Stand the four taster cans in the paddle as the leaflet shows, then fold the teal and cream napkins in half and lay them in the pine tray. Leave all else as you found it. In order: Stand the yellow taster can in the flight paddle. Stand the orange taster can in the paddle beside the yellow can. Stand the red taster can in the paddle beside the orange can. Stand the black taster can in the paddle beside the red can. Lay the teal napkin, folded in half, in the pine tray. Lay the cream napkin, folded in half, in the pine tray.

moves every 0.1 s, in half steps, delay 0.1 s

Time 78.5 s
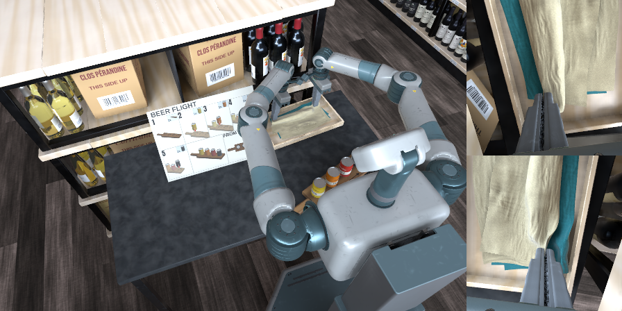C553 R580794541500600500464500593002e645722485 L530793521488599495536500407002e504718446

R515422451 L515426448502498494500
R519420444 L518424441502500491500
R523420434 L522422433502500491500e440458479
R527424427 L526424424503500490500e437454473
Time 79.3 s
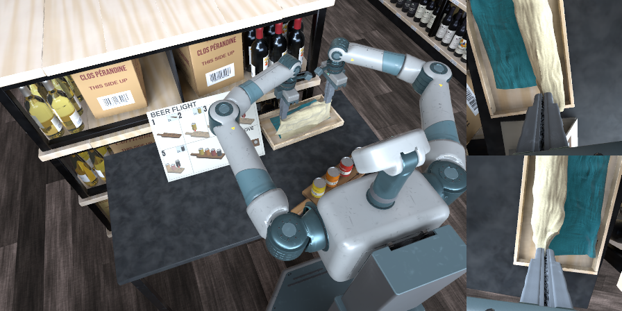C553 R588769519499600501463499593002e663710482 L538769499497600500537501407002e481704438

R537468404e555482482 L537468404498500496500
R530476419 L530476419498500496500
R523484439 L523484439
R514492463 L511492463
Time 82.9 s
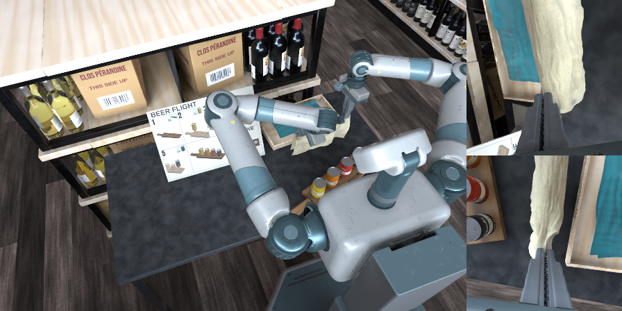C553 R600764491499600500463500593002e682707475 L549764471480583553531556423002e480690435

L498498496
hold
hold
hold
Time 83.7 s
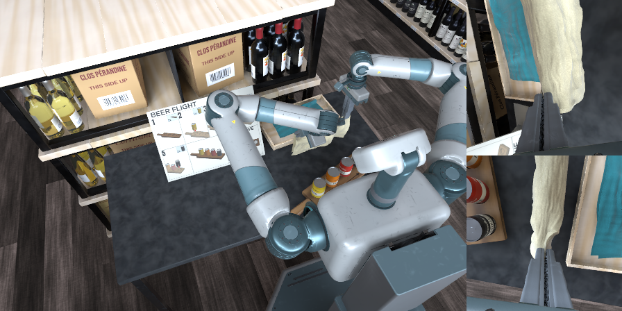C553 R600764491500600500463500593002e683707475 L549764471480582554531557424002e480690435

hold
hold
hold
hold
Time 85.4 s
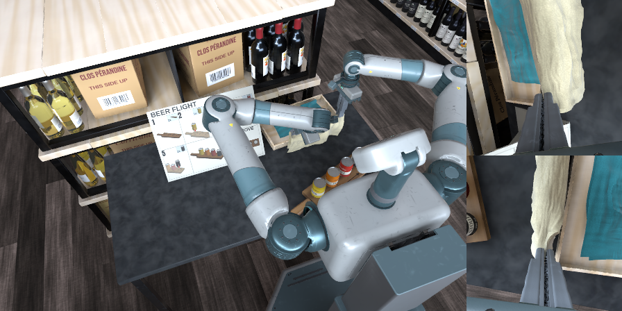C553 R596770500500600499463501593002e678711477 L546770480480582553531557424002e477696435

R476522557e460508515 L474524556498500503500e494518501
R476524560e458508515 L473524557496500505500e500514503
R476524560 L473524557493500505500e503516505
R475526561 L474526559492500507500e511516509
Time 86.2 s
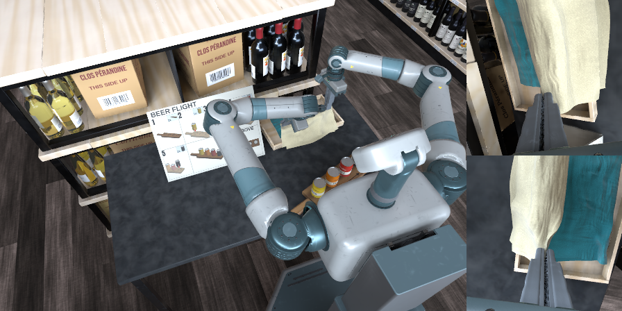C553 R588780521500600499463501593002e664714482 L537780501476585546528552419002e478701437

R476534560 L473534560465496493500
R476534557 L474534556463496492500
R479534552 L478532551465496490500
R481532544 L479532542469496491500
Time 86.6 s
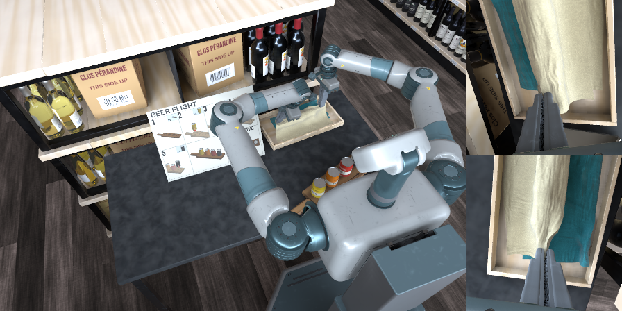C553 R584786531500600499463501593002e655718484 L533786511477593528531534411002e484707440

R484530536 L483532535472496491500
R487528533 L485530529475496490500
R487530530 L486530527476496491500
R489530527 L486530527476496491500
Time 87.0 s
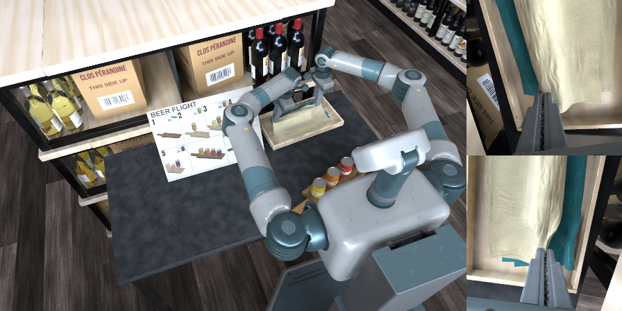C553 R581792539500600499463501593002e647721484 L530792519482598509535515407002e493713443

R490526523 L490526523481498492500
R494518518 L490520515485498493500
R495508509 L493510505
L496504499
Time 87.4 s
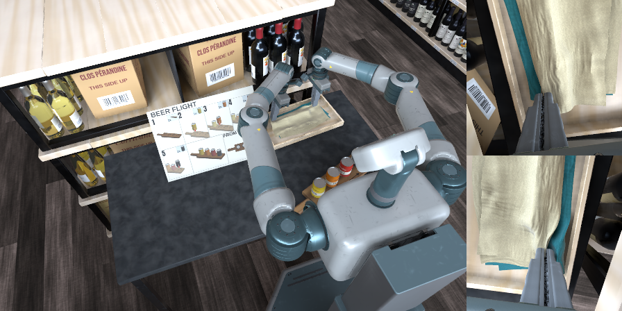C553 R579797543500600499463500593002e642723485 L529797523488599496537501407002e506720446

hold
hold
hold
hold
hold
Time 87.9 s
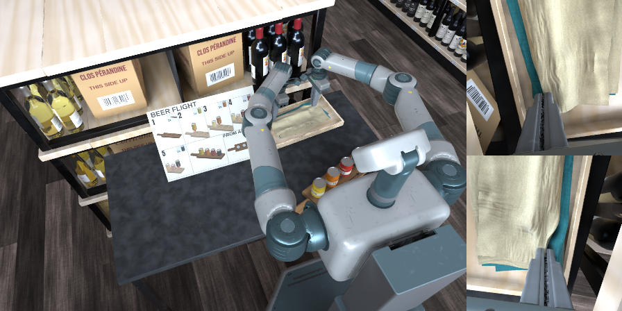C553 R579797544500600500463500593002e641723485 L528797524488599495537500407002e508720446

hold
R500498497500500500514 L498498496500500500514
hold
hold
hold
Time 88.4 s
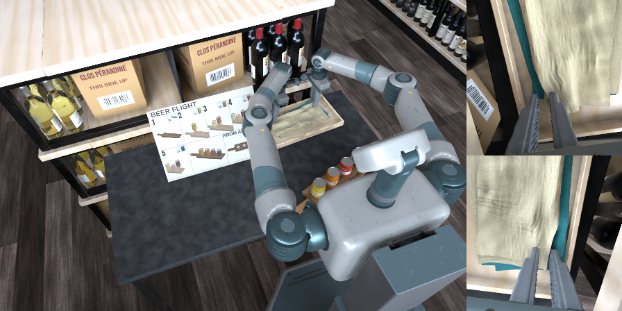C553 R579798544499600500463500593016e641724485 L528798524488599495537500407016e508721447

R498494496 L499496494
R498486496 L499486494
R500472497 L499474494
R500452497 L499452494
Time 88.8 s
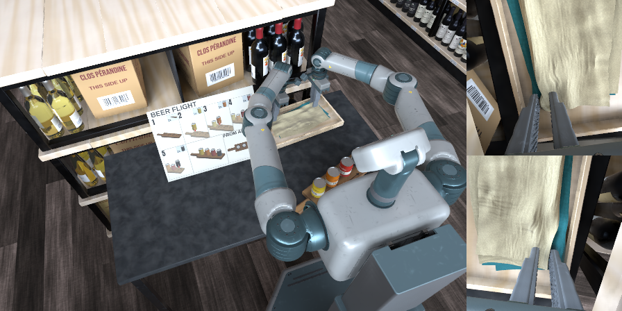C553 R579797544500600500463500593016e641723485 L528797524488599495537500407016e508720447

R500432497 L498434493
R501412493 L499412492
R501398488 L500396487e500442500
R507388475 L507386475e488434496
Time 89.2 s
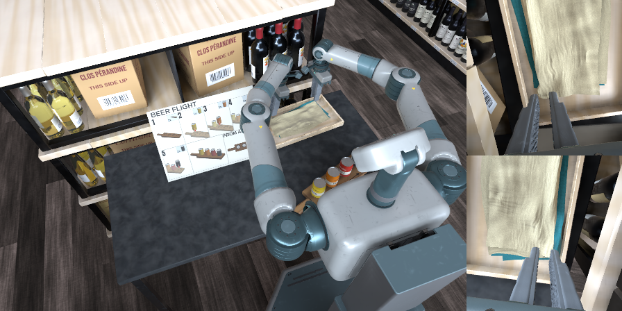C553 R579785544499600500463500593016e642718485 L528785523488599495537500407016e507715446

R512384461500500500540 L511384460500500500540e475428490
R522390443500500500540 L520392442500500500540
R528400428500500500540 L524400427500500500540
R532418421498500499540 L529418418498500499540
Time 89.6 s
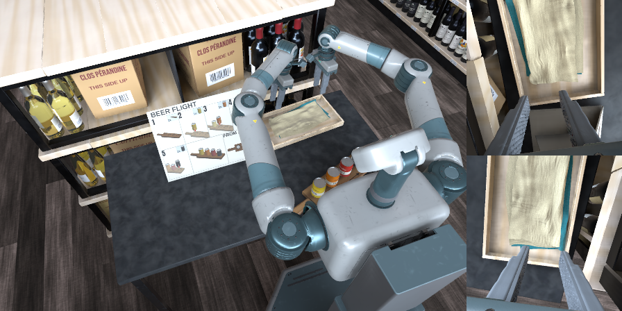C553 R582766537499600500463499593056e647708484 L531766517488599496537500407056e501702444

R530438419498500499540 L529436418498500499540
R523460434498500499540 L523458434498500499540
R517476452498500499532 L517476452498500499532e483482492
R509488472 L508488473
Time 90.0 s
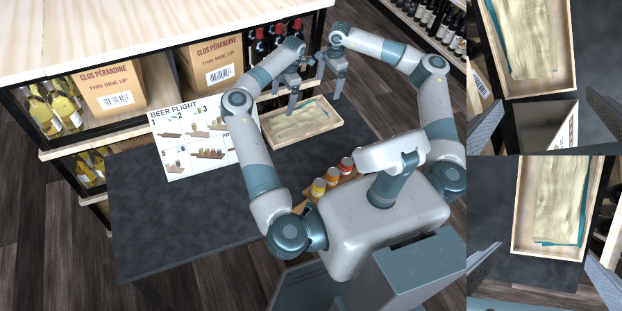C553 R587756525500600501463499593128e659703482 L535756505488599496537501407128e492694440

hold
hold
L498500496
hold
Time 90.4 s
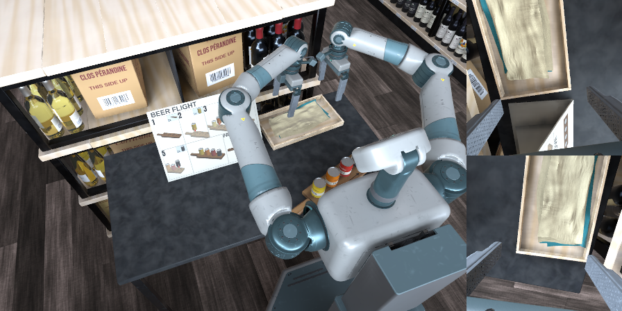C553 R588755523500600500463500593128e661702482 L536755503488599495537500407128e490692440

hold
hold
hold
hold
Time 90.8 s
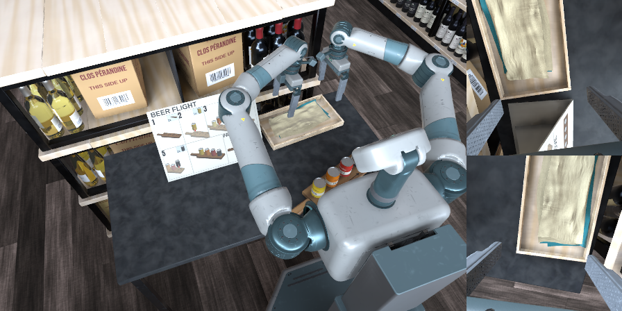C553 R588755523500600500463500593128e661702482 L536755503488599495537500407128e490692440

hold
hold
hold
hold
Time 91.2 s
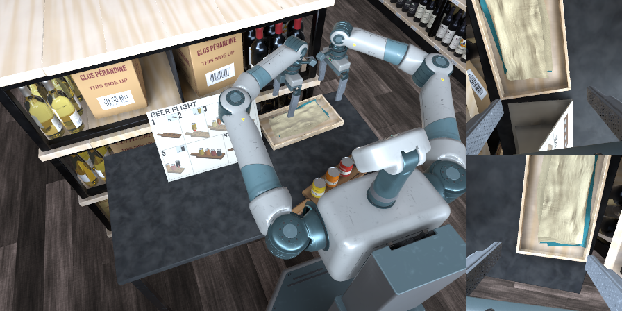C553 R588755523500600500463500593128e661702482 L536755503488599495537500407128e490693440

done
